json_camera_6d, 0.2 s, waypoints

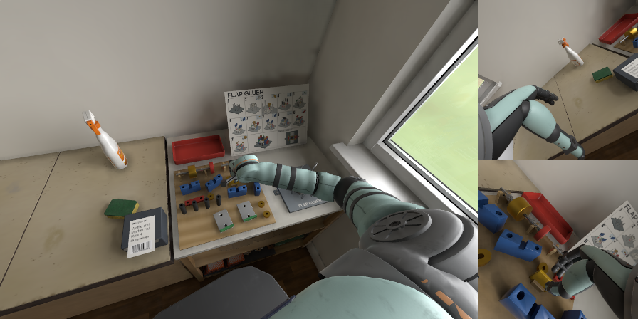R -21 72 735, -5 64 76, -28 -74 61, 19, tips 13 23 105, 18 55 106, 4 55 105. L -502 216 250, -5 65 76, 46 69 -56, 81, tips 13 10 103, 18 -89 104, 3 -90 105. Base. Head -27 44. Camera 1385, 5 -65 -76
{"right": {"position": [-0.021, 0.072, 0.735], "rotation": [-0.959, 0.184, -0.214, -0.279, -0.743, 0.608], "gripper": 0.019, "thumb": [0.013, 0.023, 0.105], "index": [0.018, 0.055, 0.106], "middle": [0.004, 0.055, 0.105]}, "left": {"position": [-0.502, 0.216, 0.250], "rotation": [0.886, -0.324, 0.331, 0.461, 0.687, -0.562], "gripper": 0.081, "thumb": [0.013, 0.010, 0.103], "index": [0.018, -0.089, 0.104], "middle": [0.003, -0.090, 0.105]}, "base": [0.000, 0.000, 0.000], "head": [-0.477, 0.771]}

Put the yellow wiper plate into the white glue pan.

{"right": {"position": [-0.021, 0.081, 0.745], "rotation": [-0.957, 0.191, -0.220, -0.288, -0.740, 0.608], "gripper": 0.019, "thumb": [0.013, 0.024, 0.104], "index": [0.017, 0.055, 0.105], "middle": [0.004, 0.056, 0.105]}, "left": {"position": [-0.502, 0.216, 0.250], "rotation": [0.886, -0.324, 0.331, 0.461, 0.687, -0.562], "gripper": 0.081, "thumb": [0.013, 0.010, 0.103], "index": [0.018, -0.089, 0.104], "middle": [0.003, -0.090, 0.105]}, "base": [0.000, 0.000, 0.000], "head": [-0.477, 0.771]}
